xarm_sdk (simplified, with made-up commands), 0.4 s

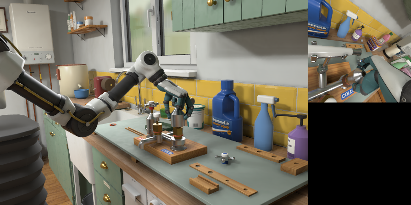R 583 -262 195, 0 0 -100, 60 -80 0, 44, tips 15 16 124, 24 75 126, 6 76 125, -10 43 56, -22 42 51. Base. Camera -80 -934 416, 63 76 -18, 77 -64 -4
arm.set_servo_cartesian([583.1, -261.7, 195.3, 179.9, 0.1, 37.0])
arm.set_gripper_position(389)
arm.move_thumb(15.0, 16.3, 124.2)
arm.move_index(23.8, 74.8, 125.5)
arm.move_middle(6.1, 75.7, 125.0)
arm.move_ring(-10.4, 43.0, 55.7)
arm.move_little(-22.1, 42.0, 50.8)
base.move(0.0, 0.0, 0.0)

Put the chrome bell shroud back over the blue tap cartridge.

arm.set_servo_cartesian([582.2, -262.2, 171.4, 179.8, 0.1, 37.0])
arm.set_gripper_position(258)
arm.move_thumb(16.2, 33.4, 121.2)
arm.move_index(22.7, 65.5, 124.1)
arm.move_middle(6.2, 67.2, 122.8)
arm.move_ring(-10.1, 42.5, 55.8)
arm.move_little(-21.5, 41.6, 51.1)
